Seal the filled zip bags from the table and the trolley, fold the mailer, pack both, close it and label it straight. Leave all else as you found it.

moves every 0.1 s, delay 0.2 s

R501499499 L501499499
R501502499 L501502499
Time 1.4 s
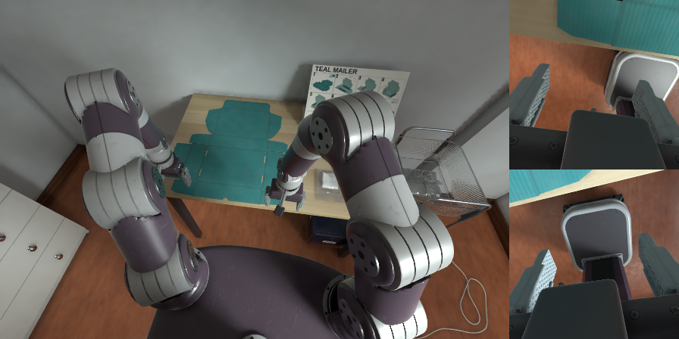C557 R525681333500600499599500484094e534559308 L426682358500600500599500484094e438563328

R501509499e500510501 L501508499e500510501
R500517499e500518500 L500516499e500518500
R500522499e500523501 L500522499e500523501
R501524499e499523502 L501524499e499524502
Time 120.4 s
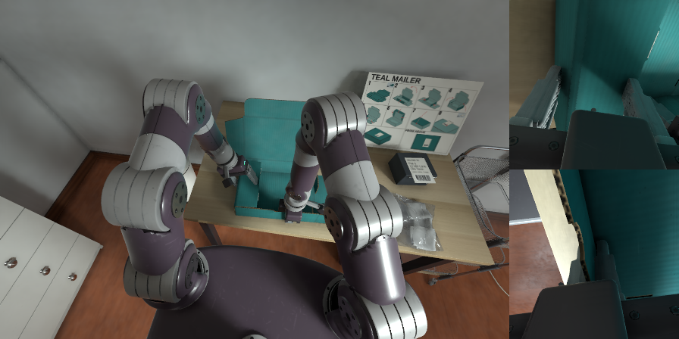C556 R532697327500600497510503599008e533570322 L492682358539592497592461492070e466567329

Re511508469 L500502499500500502500
Re511508468 L500506498500500506500
Re511508468 L501510498501501510500
Re511508468 L501511499501501512500
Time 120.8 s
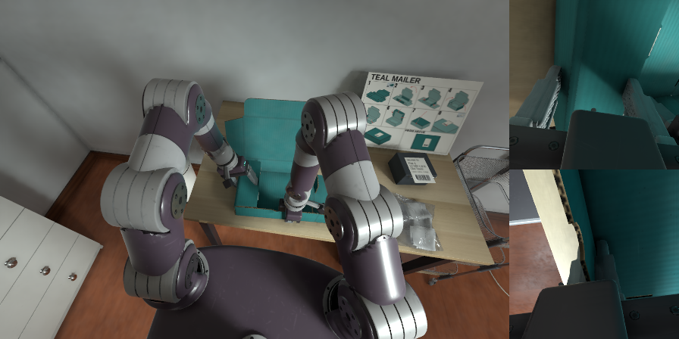C556 R532697327500600497510503599008e534570322 L492683358537593497593463492070e467567329

Re511508468 L501509499501500511500
Re511508468
Re511508468
Re511508469 L500501500
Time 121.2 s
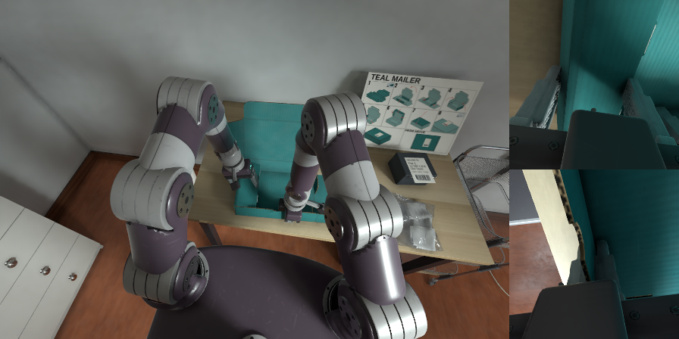C556 R531697327500600497510503599008e533570322 L492686357523597498597477491070e473567330

Re511508468
hold
R500501498e502502502 Le500501501
L497504501500500502471
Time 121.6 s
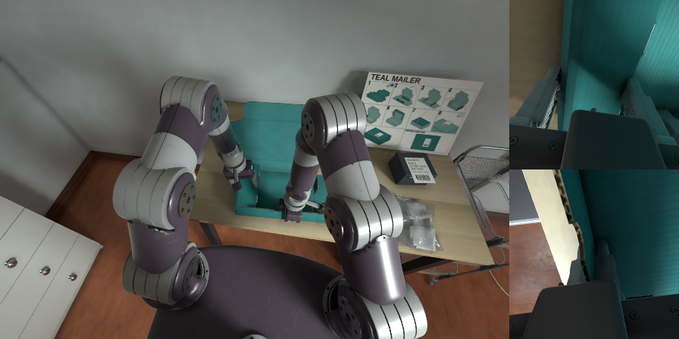C556 R532697327500600497510503599008e533570323 L492687357523597498597477491070e473568331

L490510501500500507500
L487514502501500512500
L492519501501500515500
L497519501502500516500
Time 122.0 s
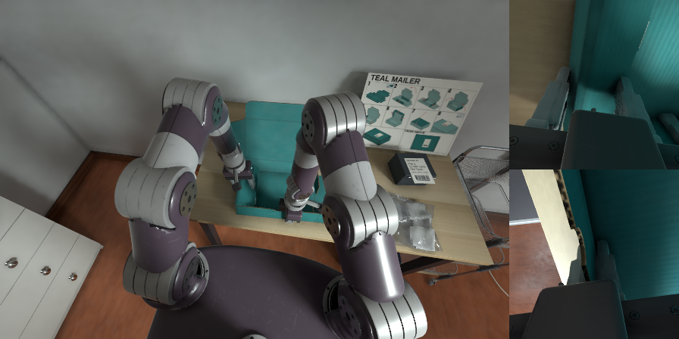C556 R531698328499600496510504599008e534571323 L490690358516599498598484491042e475570332

L499514500502500513500
L499508500502500508500
hold
hold
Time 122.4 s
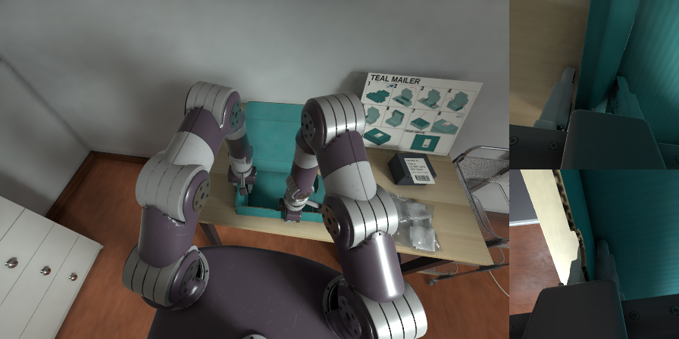C557 R531698327499600496510504599008e533571323 L488697358497600499600503491042e483575334

L499499500
hold
L499499500500500501460
L497498500500500502460
